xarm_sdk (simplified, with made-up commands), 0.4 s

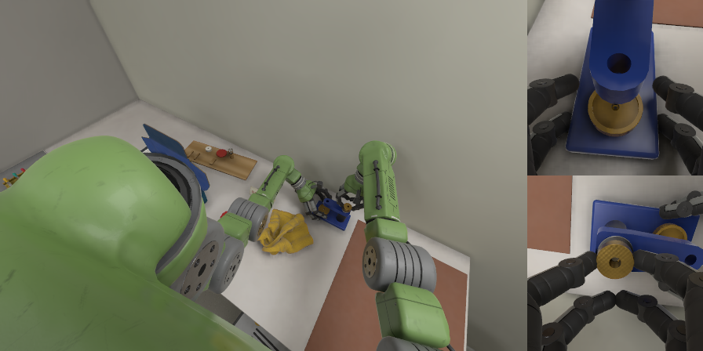R 612 59 976, 0 0 -100, -27 96 0, 25, tips 18 -20 147, 18 21 147, -18 7 143, -18 -7 142. L 585 128 888, 15 -77 -62, -98 -19 0, 59, tips 18 38 147, 18 -37 146, -18 -44 147, -18 43 147. Base. Head 39 51. Camera 94 49 1654, 48 39 -78, 63 -78 0
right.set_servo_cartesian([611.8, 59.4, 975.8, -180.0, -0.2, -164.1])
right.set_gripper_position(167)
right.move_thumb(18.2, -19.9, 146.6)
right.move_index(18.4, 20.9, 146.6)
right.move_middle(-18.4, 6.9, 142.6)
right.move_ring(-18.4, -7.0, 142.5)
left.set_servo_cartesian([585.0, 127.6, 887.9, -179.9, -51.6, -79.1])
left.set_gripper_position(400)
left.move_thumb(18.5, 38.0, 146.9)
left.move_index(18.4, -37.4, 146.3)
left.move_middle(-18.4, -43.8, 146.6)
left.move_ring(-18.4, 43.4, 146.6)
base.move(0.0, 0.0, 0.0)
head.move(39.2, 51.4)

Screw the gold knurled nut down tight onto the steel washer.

right.set_servo_cartesian([609.5, 44.8, 976.4, -179.7, 0.2, -215.1])
right.set_gripper_position(67)
right.move_thumb(18.2, -8.0, 142.5)
right.move_index(18.4, 4.4, 141.4)
right.move_middle(-18.4, 5.7, 141.2)
right.move_ring(-18.4, -5.8, 141.1)
left.set_servo_cartesian([584.9, 128.5, 887.8, -180.0, -51.5, -79.0])
left.set_gripper_position(401)
left.move_thumb(18.4, 38.2, 146.9)
left.move_index(18.4, -37.7, 146.4)
left.move_middle(-18.4, -0.3, 134.6)
left.move_ring(-18.4, 1.0, 135.1)
base.move(0.0, -0.1, 0.0)
